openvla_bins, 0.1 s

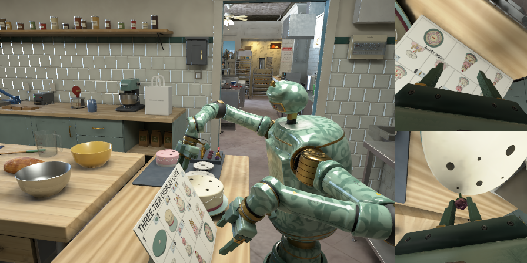R -75 169 1189, -32 95 3, 56 21 -80, 27. L 73 307 808, -52 71 49, 1 57 -82, 80. Base. Camera 637, 1 -97 -26

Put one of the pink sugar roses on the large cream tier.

129 132 130 127 128 129 0 128 128 128 128 128 128 186 128 128 128
